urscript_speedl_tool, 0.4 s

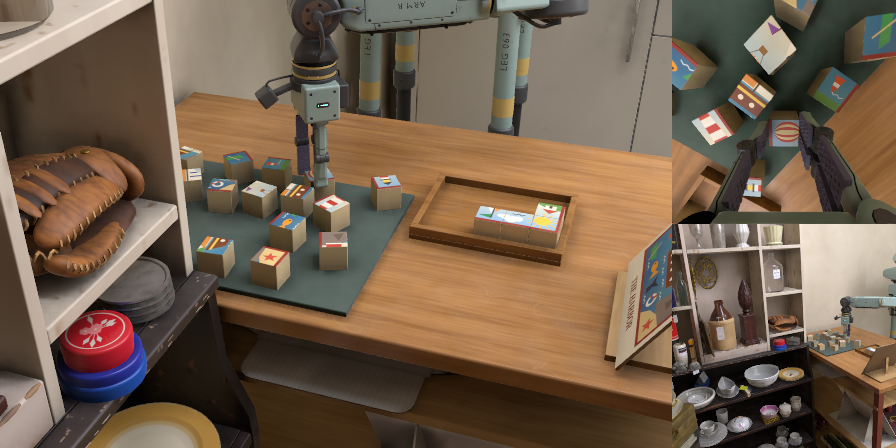R -35 599 1154, 0 100 0, -29 0 96, 37. Base. Camera 657, 0 52 86, 100 1 0

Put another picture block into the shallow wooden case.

speedl(in_tool([0.001, 0.001, -0.043, 0.00, 0.00, 0.00]), a=5)
rq_move(186)
set_base([0.000, 0.000, 0.000])
